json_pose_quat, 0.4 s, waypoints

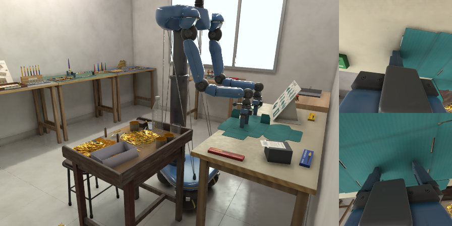R 473 -64 15, 0 0 -100, 0 -100 0, 90. L 471 238 15, 0 1 -100, 2 -100 -1, 0. Base. Camera 905 -1683 596, -53 79 -30, 83 56 2
{"right": {"position": [0.473, -0.064, 0.015], "rotation": [0.000, 1.000, 0.000, 0.002], "gripper": 0.090}, "left": {"position": [0.471, 0.238, 0.015], "rotation": [0.004, -1.000, -0.008, 0.000], "gripper": 0.000}, "base": [0.000, 0.000, 0.000]}

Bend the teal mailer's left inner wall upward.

{"right": {"position": [0.473, -0.064, 0.005], "rotation": [0.001, 1.000, 0.001, 0.002]}, "left": {"position": [0.473, 0.216, 0.055], "rotation": [0.000, -1.000, -0.007, 0.002], "gripper": 0.001}, "base": [0.000, 0.000, -0.001]}
